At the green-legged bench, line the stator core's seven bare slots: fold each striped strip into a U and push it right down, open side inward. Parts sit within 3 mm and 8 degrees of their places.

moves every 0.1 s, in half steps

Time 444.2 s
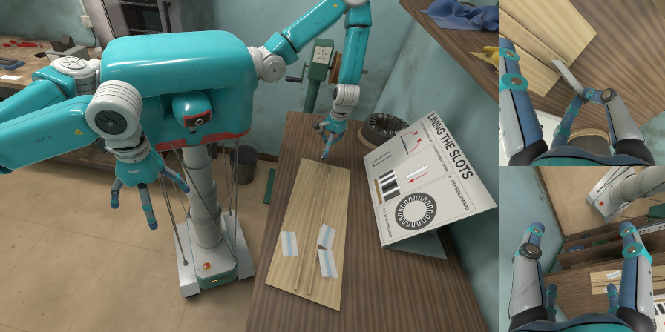C545 R451606329500600500595500531126t500427623i572500623m500572623r428500623e382575324 L584652435503600508407500538004t500512623i598500606m500494623r401500606e578536467

hold
Lt500497500m500499499
Lt500495500m500499499
Lt500494499m500499499
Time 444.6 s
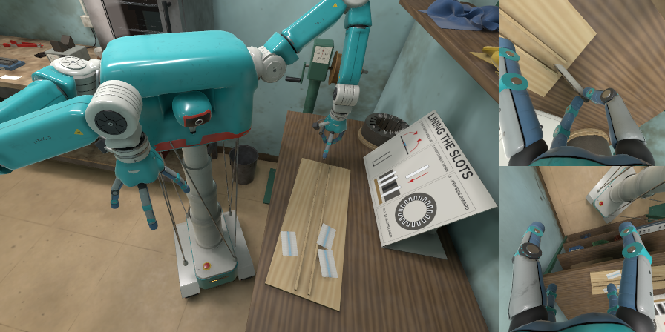C545 R451606329500600500595500531126t500427623i572500623m500572623r428500623e382575324 L584652435503600508407500538003t500510624i598500606m500494622r401500606e578536467

Lt500495499
Lt500497499m500501500
L508492509501486498500t500501499m500504500
L519486524501466498500t500504499
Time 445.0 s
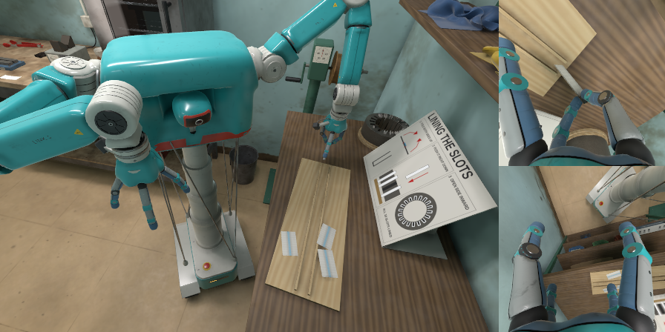C545 R451606329500600500595500531126t500427623i572500623m500572623r428500623e382575324 L585652436503600509406500534002t500508623i598500606m500493623r401500606e577535467

L530482536503452500500t500506499
L536480541504444498500t500506500m500505499
L540482543504442498500t500503500m500504498
L538486545504440501500t500499501m500500499
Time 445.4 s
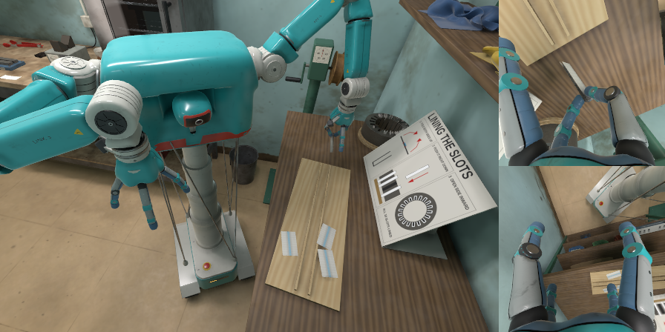C545 R451606329500600500595500531126t500427623i572500623m500572623r428500623e382575324 L592648444500599512400500495004t500515623i598500606m500497622r401500606e574531468

L538488545504440501500t500495501m500498500
L538490545504440501500t500495501m500495500
L540490546504440501500t500493500m500496501
L540492546504442501500t500492498m500496501
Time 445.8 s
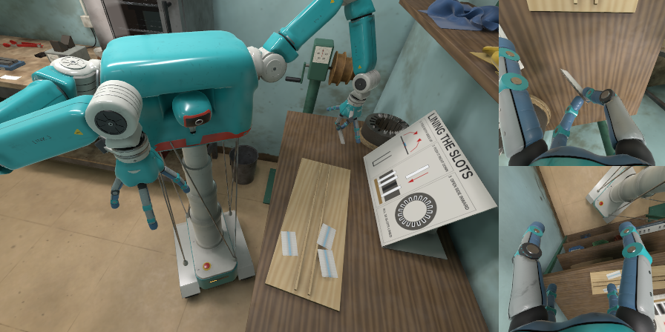C545 R451606329501600500595500531126t500427623i572500623m500572623r428500623e382575324 L600646454493599512412500452003t500510624i598500606m500493622r401500606e573532471

L540492546504442501500t500496498m500500501
L540492546503440500500t500500498m500503500
L538492548503440500500t500506499m500505499
L537494546503442503500t500506499m500506498
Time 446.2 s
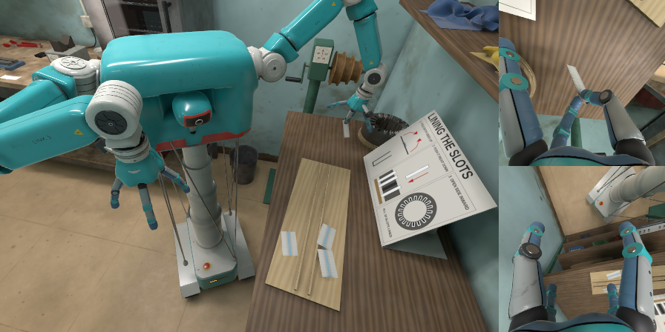C545 R451606329501600500595500531126t500427623i572500623m500572623r428500623e382575324 L609645464487599510442500419002t500508622i598500606m500493623r401500606e574534472

L538498545503442503500t500508500m500507497
L540500546503440503500t500502501m500502499
L537506543502444501500t500499501m500499500
L532510540500450503500t500497501m500497501
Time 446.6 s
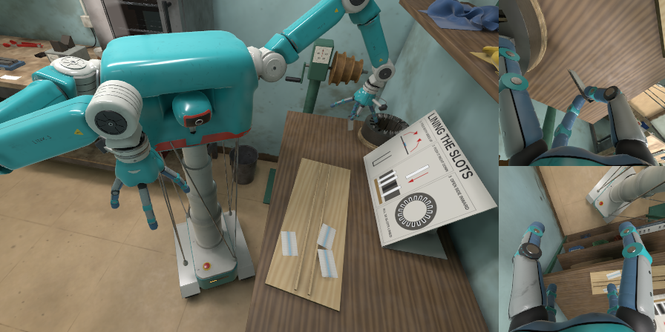C545 R451606329501600500595500531126t500427623i572500623m500572623r428500623e382575324 L617645473481598504482500402003t500514623i598500606m500497622r401500606e578539474

L529510527502464501500t500497500
L529506511t500498500
L526498503500498497500
L521486499499500492500
